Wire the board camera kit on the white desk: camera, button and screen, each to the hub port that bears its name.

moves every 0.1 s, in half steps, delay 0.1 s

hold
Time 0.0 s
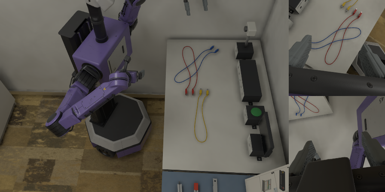C556 R469776474521564574402510519094e387777406 L557774573517583448405499468094e476728559

Le495494509
Le487488524
Le479482539
Le479482541
hold
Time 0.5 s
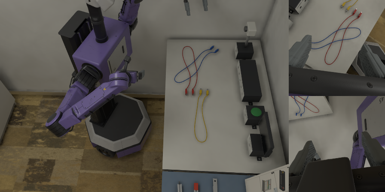C556 R469776474521564574402510519094e387778406 L558774573517583447405499468094e474727562

hold
hold
hold
hold
hold
B500500498
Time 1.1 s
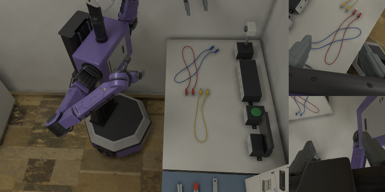C556 R469776474521564574402510519094e387777405 L558774573517583447405499468094e472725565

B500500492
B500500482
B500500470
R498500498 B500500460
L499498496 B500500451
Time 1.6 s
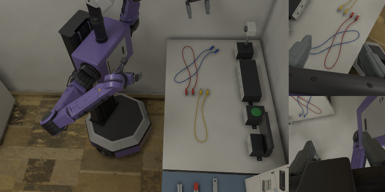C556 R464776470527564572404510527094e376777408 L560774561513583446403499476094e475725561

B500500443
B500500435
L499500498 B500500429
R497500499 B500500425
L499500498 B500500422
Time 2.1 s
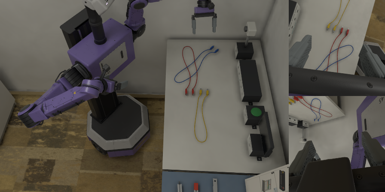C556 R446776460544564563414510550094e346778422 L561774525499583445400499500094e478725545

B500500420
B500500419
B500500421
B500500424
B500500429
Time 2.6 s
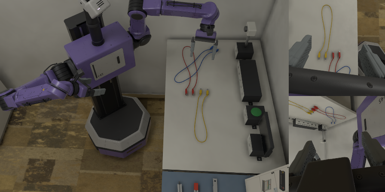C556 R424776455559564549430510571094e320778441 L553774486485583447404499527094e478725530

B500500434
B500500442
B500500450
L500500503 B500500459
B500500469
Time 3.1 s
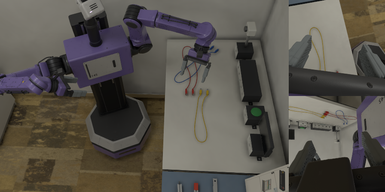C556 R404776455569564534449510585094e298778470 L537774455473583452412499548094e474725514

R503500500 L502500504 B500500480
B500500491
R504500501 L505500503
hold
L502500501
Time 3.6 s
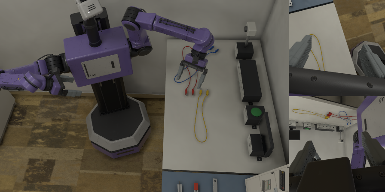C556 R401776455570564532452510587094e296778474 L534774451471583453414499552094e473725512

hold
hold
L516516475510504492466
L534532448520508484500
L552550417527514477500
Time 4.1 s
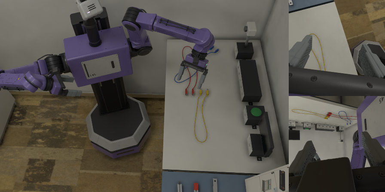C556 R401776456570564532452510587094e296778474 L535775450472585455415500552076e474725511

L563562395528518471500e552554398
L569568383525518466500e553568392
L572570378517520463500e552576398
L573570373508518462500e550580408
L574568371499516461500
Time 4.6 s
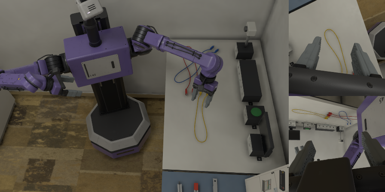C556 R402777455570564532452510587094e296778474 L548787429487595473422507563060e484736492

L573568369492514461500
L571566368483512463500
L566560376480508465500
L559550390476504470500
L549538413477502476500e522558469
